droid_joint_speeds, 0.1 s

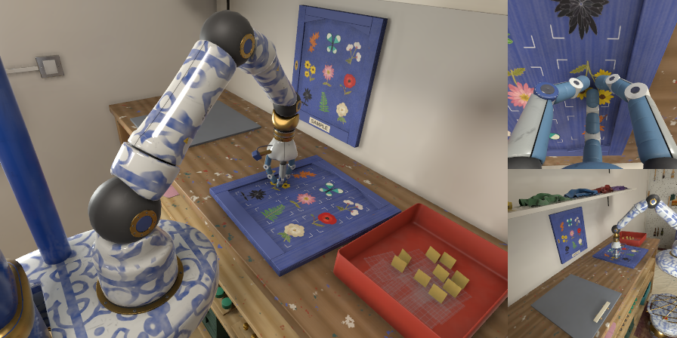R joints -13 40 7 94 -5 46 -35, 539 157 30, 0 2 -100, 55 84 2, 9, tips 0 -12 147, 11 6 147, -10 6 147. Torso joints 493. Base. Camera -29 -462 593, 51 68 -53, 81 -59 3

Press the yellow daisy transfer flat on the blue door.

[0.09, 0.12, 0.00, -0.23, 0.00, 0.11, -0.11, 0.93, 0.000, 0.000, 0.000, 0.000, 0.000, 0.000, 0.000, 0.000, 0.000, 0.000, 0.000, 0.000, 0.00]
